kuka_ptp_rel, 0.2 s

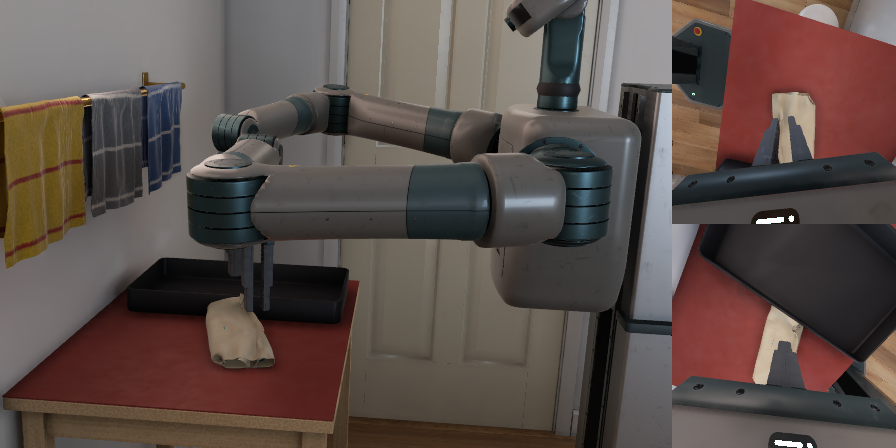R joints 98 32 -98 102 95 -85 -47, 602 -136 120, 0 0 -100, -90 -45 0, 0. L joints 88 17 -88 106 89 -92 24, 531 -6 101, 0 0 -100, 91 41 0, 17. Torso joints 626. Base. Camera 272 1220 539, 10 -97 -23, -99 -11 3

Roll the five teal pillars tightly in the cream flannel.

R: GRIP(4.3)
L: PTP_REL {A1 -1.70, A2 1.42, A3 -1.12, A4 2.59, A5 -2.20, A6 1.12, A7 -0.60}
L: GRIP(22.2)
